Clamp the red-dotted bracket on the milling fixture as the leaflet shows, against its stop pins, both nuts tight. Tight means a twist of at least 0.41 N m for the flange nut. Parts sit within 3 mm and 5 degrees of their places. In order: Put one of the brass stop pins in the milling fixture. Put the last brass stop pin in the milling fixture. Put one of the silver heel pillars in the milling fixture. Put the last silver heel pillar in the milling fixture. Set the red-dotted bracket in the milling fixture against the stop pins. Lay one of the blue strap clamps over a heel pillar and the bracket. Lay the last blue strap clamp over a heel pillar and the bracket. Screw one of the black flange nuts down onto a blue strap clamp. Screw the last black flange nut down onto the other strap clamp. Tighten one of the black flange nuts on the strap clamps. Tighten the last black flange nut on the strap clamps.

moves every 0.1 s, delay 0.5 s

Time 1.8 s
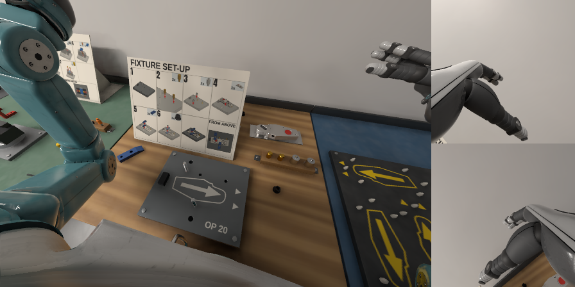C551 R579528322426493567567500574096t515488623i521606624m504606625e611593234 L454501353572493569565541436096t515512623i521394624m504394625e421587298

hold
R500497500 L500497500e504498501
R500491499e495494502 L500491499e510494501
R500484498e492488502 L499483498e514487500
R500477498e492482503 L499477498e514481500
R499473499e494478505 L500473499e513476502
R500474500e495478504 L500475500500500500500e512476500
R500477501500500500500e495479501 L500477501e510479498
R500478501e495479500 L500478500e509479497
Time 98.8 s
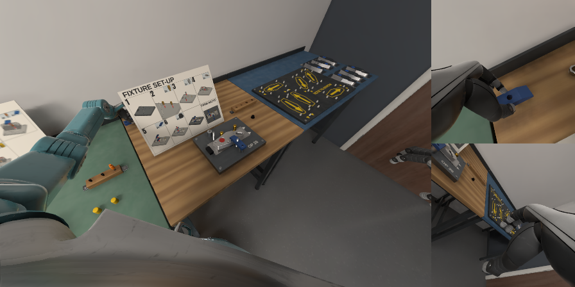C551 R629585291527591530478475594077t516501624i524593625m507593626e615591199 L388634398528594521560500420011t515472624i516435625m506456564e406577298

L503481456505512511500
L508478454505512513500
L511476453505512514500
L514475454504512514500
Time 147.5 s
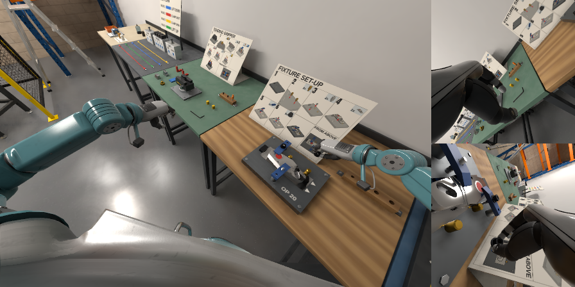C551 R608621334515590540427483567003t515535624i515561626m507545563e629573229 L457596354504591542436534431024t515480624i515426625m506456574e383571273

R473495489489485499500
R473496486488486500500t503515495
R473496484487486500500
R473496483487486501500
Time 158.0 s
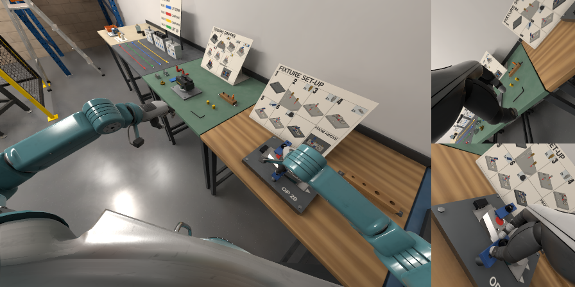C551 R566622317500600500551500586010t518529624i515566625m506544574e604594247 L457597354504591541436534431024t515480624i515426625m506456574e383571273

R488500523i499500500
R479500515
R475499502
R474499492t514506500e491504504
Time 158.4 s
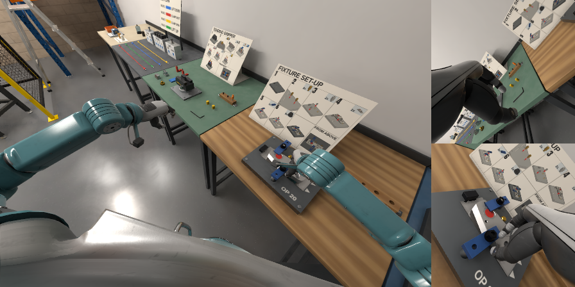C551 R574623316500600500551500586011t516529624i516566626m506544574e609592242 L457596355504591542436534431024t515480624i515426625m506456574e382571274

R485500482t514509499
R501500476t503503500
R516500480t499500500
R526501489t497499500
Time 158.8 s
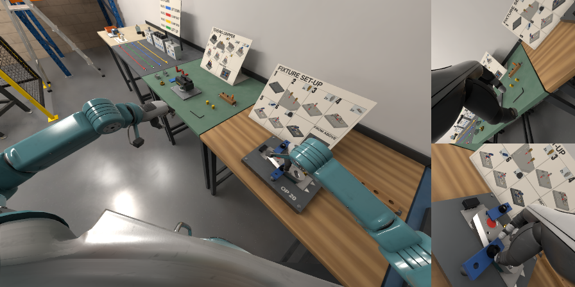C551 R570623323500600499551501586017t503522624i515565626m506544574e605592249 L457596355504591542436534431024t515480624i515426625m506456574e382571274

R532502500t498499500
R524502510i499490498
R506500522i500497499
R490500525
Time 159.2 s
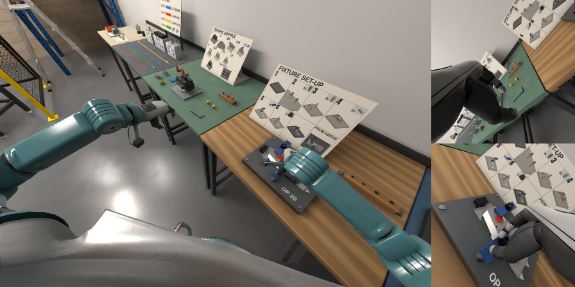C551 R565623316499600501550500587012t518529624i517569626m506544574e605594246 L457597354504591542436534431024t515480624i515426625m506456574e383571273

R480500515i500501500
R475499506t507504500
R480499503t514506500
R490499504t514509499
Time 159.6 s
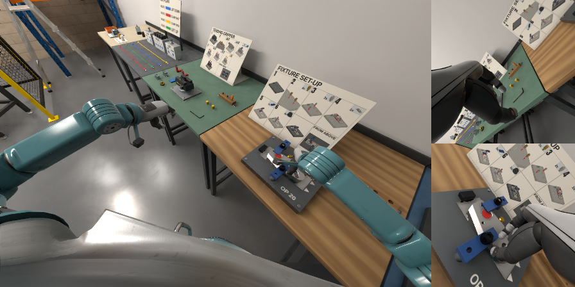C551 R575623319500600500551500586011t515528624i515565625m506544574e610592243 L456596355504591542436534431024t515480624i515426625m506456574e382571274

Rt504504499
Rt499500500
R501500499
Rt498499500
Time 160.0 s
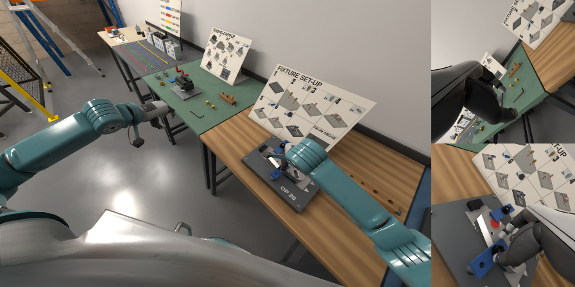C551 R567623323500600500550500586016t510523625i515565625m506544574e604593249 L457596355504591542436534431024t515480624i515426625m506456574e383571274

R497500494
R493500483t499500500e503502494
R497500477
R507500477
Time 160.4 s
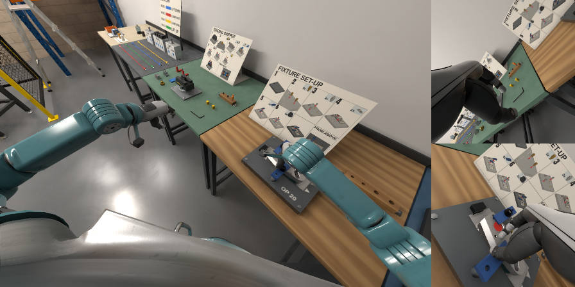C551 R567623324500600500551500586010t517529624i515565625m506544574e603593250 L457596355504591542436534431024t515480624i515426625m506456574e383571273

R518500485
R529502493i499494499
R530503503i498490498
R516500518i499492499
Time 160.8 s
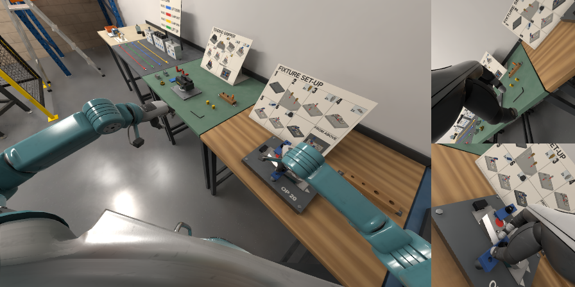C551 R565623319500600500551500586011t516528624i515565625m506544574e603594249 L457597354504591542436534431024t515480624i515426625m506456574e383571273

R499499525i499499500
R485500522
R479500511
R473500499t510504501i500501500
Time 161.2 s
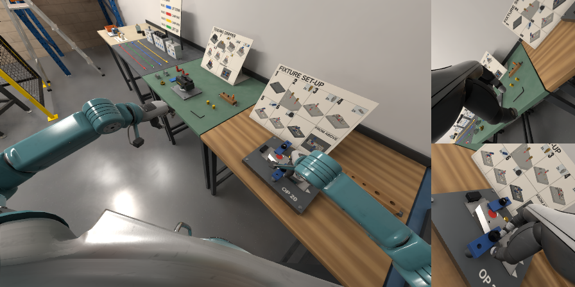C551 R573623315500600500550500586012t515528624i516568626m506544574e609593242 L457596354504591542436534431024t515480624i515426625m506456574e383571273

R475499490t515506501e492505502
R488499480t512507500e502502492
R505500477t502502500
R519501482t498499500
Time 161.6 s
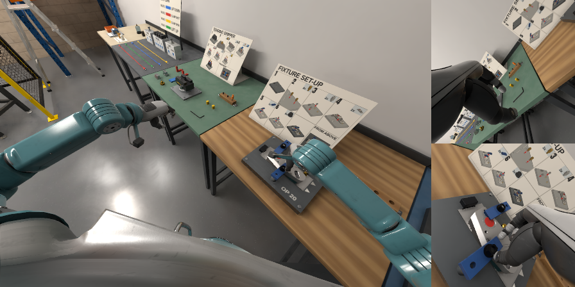C551 R572623323500600499551501586015t504524623i515565625m506544574e607592247 L457596355504591542436534431024t515480624i515426625m506456574e383571273

R528502492t497499500
R534502503i496495499
R521502513i497490498
R503500524i500497500
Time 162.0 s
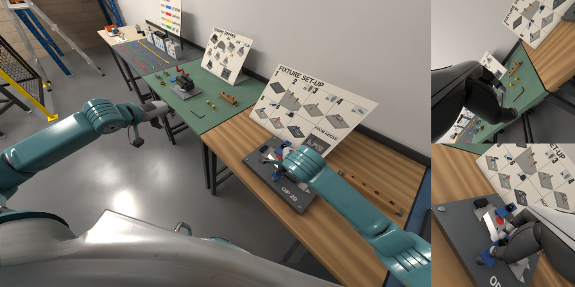C551 R565623317500600500551500586010t518529624i516565625m506544574e605594247 L457597354504591542436534431024t515480624i515426625m506456574e383571273

R487500522i501500500
R478499513i500501500
R474499501t509504500
R475499490t515506500
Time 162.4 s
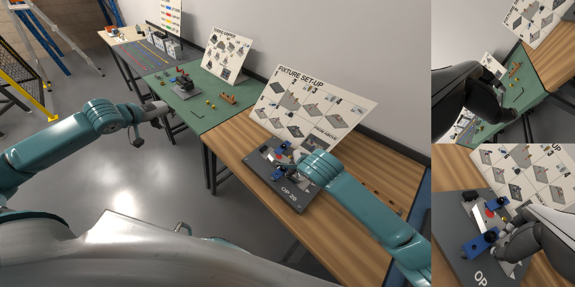C551 R574623317500600500551500586011t515529625i515566625m506544574e610592242 L457596355504591542436534431024t515480624i515426625m506456574e382571273

R487500481t513508499e501503493
R503501476t502502500
R517500481t498500500
R527501491
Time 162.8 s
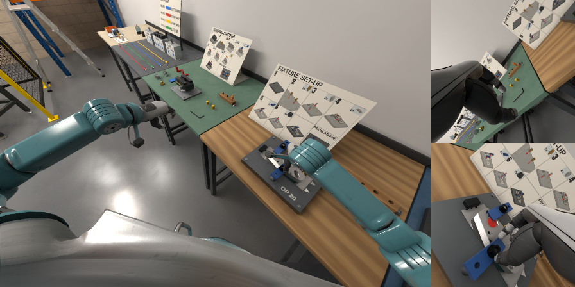C551 R570624323500600499551501586017t504522624i516565625m506544574e605592248 L457596355504591542436534431024t515480624i515426625m506456574e383571274

R532502501t498499500i497494499
R523502512i498490498
R506500522i499497499
R488500524i499500500
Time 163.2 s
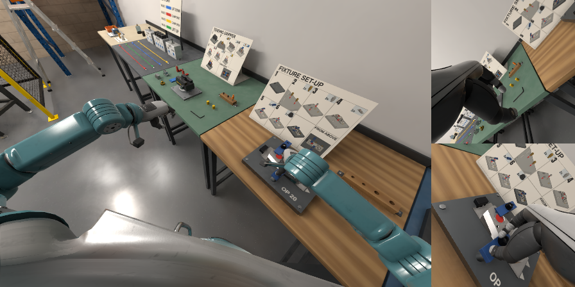C551 R566623316499600501550499587012t518529624i517569626m506544574e605594245 L457597354504591542436534431024t515480624i515426625m506456574e383571273

R479500515i500501500
R474499502t507504500
R476499492t513508500
R486500482t512509499e500504494
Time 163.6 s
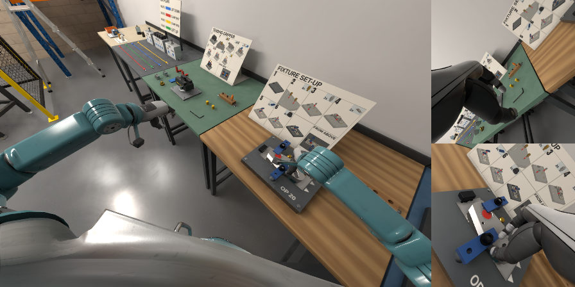C551 R575624319500600500551500586011t516528624i515564625m506544574e610592243 L456596355504591542436534431024t515480624i515426625m506456574e382571274

R501500476t503503500
R516500479t499500500
R525501490t497499500i499498500
R533502500t498499500i498495499
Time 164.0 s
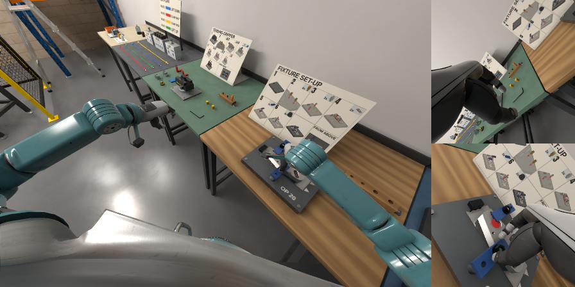C551 R567624322500600500551500586015t512524625i515565625m506544574e604593249 L457596355504591542436534431024t515480624i515426625m506456574e383571273

R525502509i498489498
R507500522i499496499
R490500524i499500500
R480500517
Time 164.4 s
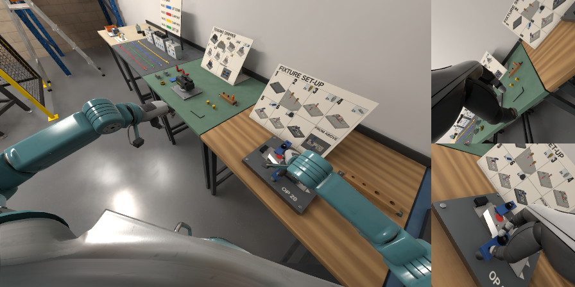C551 R567623315498600501549500587014t517529624i518572626m506544574e607594244 L457597354504591541436534431024t515480624i515426625m506456574e384571272

R476499504
R475499493t512507500e490505505
R483499484t513509499e498504496
R499500476t504504500e508502486
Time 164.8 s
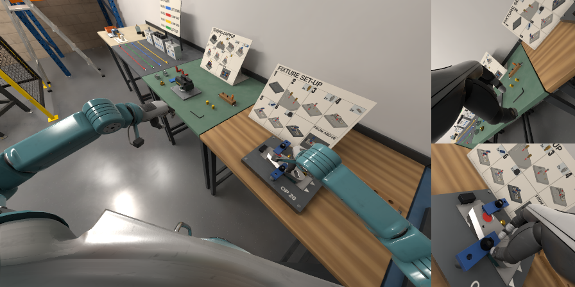C551 R574624321500600499551501586012t513527624i515564625m506544574e609591244 L457596354504591542436534431024t515480624i515426625m506456574e383571273

R514500478t499500500
R524501488
R531502498i498494499
R527503509i498489498
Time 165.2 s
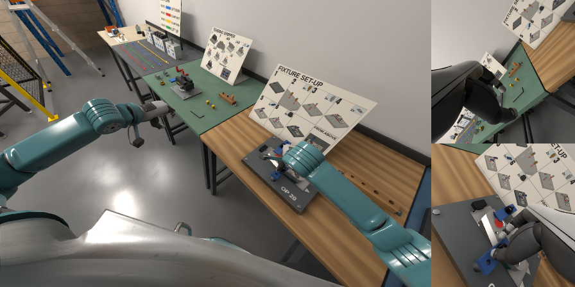C551 R566624320500600500551500586012t515527624i515565625m506544574e604593249 L457597354504591542436534431024t515480624i515427625m506456574e383571273

R510500521i500496499
R492500525i500499500
R482500517i500501500
R476500504
